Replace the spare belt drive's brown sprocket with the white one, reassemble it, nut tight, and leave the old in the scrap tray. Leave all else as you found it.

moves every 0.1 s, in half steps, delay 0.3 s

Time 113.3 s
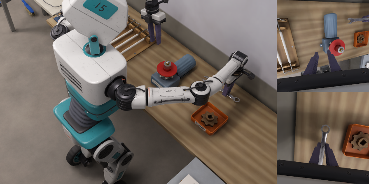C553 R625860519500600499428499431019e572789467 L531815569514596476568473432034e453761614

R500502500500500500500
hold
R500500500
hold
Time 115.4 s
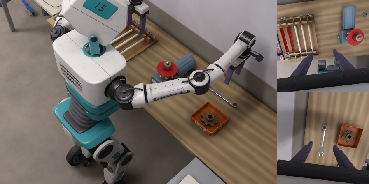C553 R625826520500600500429500430080e570774471 L504801578501600500570499428080e440748614

hold
hold
hold
hold
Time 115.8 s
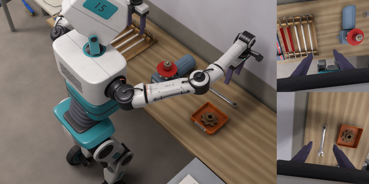C553 R625827520500600500429500430080e570774471 L504801578500600500570500428080e440748614

hold
hold
hold
hold
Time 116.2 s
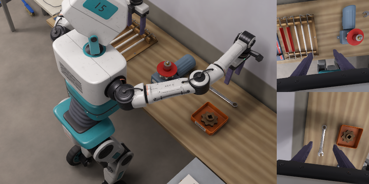C553 R625827520500600500429500430080e570774471 L505801578500600500570500428080e440748614

done
